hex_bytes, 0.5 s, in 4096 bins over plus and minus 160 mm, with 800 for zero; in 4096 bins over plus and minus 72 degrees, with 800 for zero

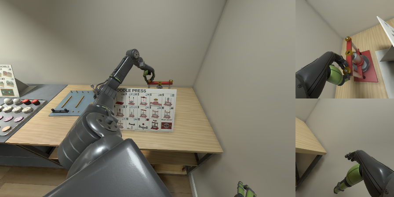R 356 575 27, 46 81 36, 64 -58 50, 96, tips 15 -12 123, 21 106 124, 4 106 125, -13 107 122, -28 104 102. L 9 409 653, 0 100 0, -91 0 -41, 20, tips 18 -30 124, 24 -65 125, 6 -65 124, -10 -40 61, -21 -40 55. Base. Head 51 43. Camera 646, 0 68 74, 100 0 0

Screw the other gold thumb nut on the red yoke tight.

8018028048008008000008008008008008008008008008008008008008008008008008008008077F9989F187E97F77F78057F28028008008008017F37DE7FA7EB7DD800800800800800
